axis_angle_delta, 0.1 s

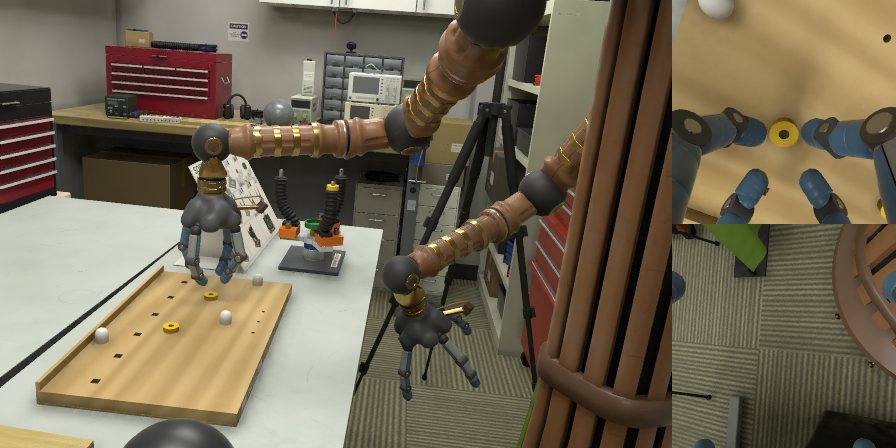R 360 17 620, 5 -52 -85, -13 84 -52, 195, tips 0 -110 179, 109 0 179, 0 109 179, -109 0 179. L 580 497 824, 0 -1 -100, -79 -61 1, 46, tips 0 33 179, 33 0 179, 0 -33 179, -33 0 179. Base. Camera -601 907 1311, 82 -50 -28, -50 -86 7

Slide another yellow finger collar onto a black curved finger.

right position: 0.0 0.0 0.0; rotation: -0.89 0.40 -0.23 0.1; index: 0.0 0.0 0.0; middle: 0.0 0.0 0.0; ring: 0.0 0.0 0.0
left position: 0.0 -0.1 -0.7; rotation: 0.82 -0.57 -0.06 0.3; thumb: 0.0 -0.1 0.0; index: 0.0 0.0 0.0; middle: 0.0 0.0 0.0; ring: 0.0 0.0 -0.1
base: 0.0 0.0 0.0
